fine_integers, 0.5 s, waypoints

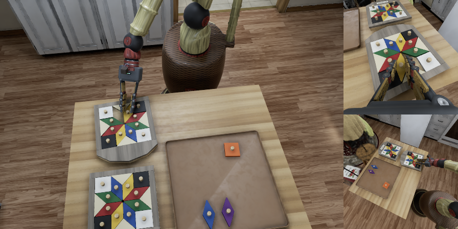R 528 -259 56, 71 -5 -70, -7 -100 0, 25. Base. Camera 1160 16 1025, -54 -7 -84, -11 99 -1
52802,-25942,5572,28737,-936,11965,2478,0,0,0

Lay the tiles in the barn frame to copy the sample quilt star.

56683,-22317,10064,28228,-1586,12682,3974,4,4,1
